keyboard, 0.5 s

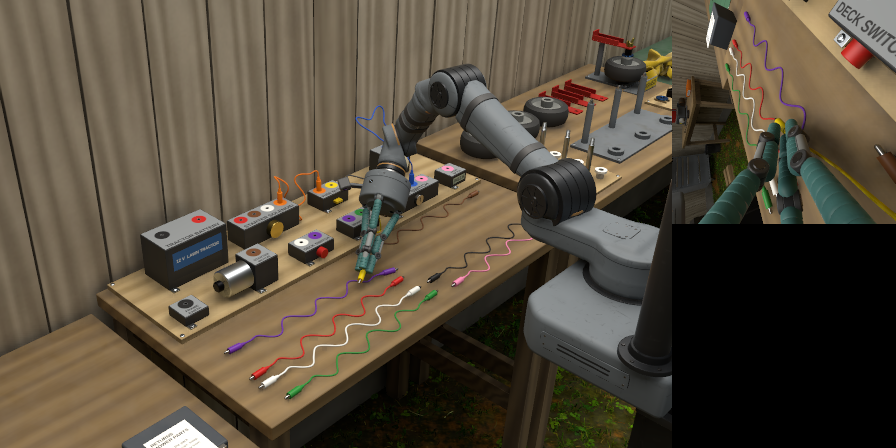R 65 899 1391, -26 60 -76, -74 38 56, 9. Base. Camera 937, 0 50 87, 100 -1 0

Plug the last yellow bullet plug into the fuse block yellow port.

> a11 r73 w35 i25 q11 j3 x4
